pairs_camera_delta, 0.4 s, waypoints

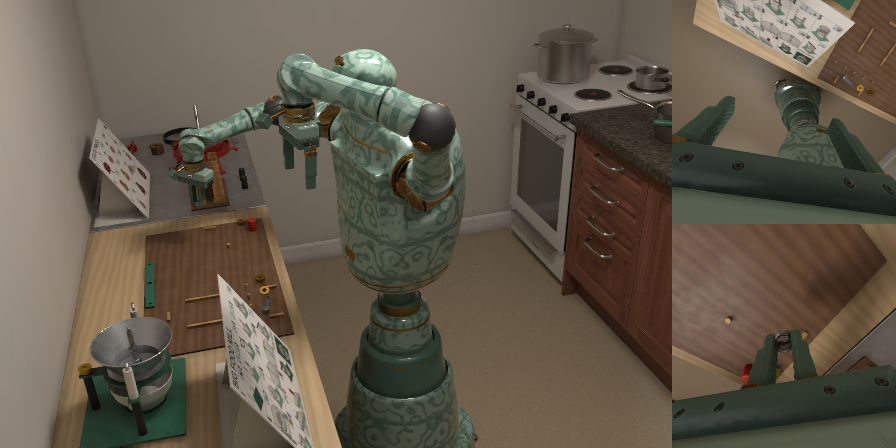R -447 -70 2353, -1 87 50, -89 -23 39, 17. L -77 -108 1544, 0 90 44, -42 -40 81, 110. Base. Camera 1168, -6 -88 -47

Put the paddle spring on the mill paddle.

R: position x=-56 y=-27 z=-110 rotation rx=+3.2 ry=-16.5 rz=+2.5 grip=-17 | L: position x=+0 y=+0 z=+0 | base forward=+0 left=+0 turn_left=+0.0
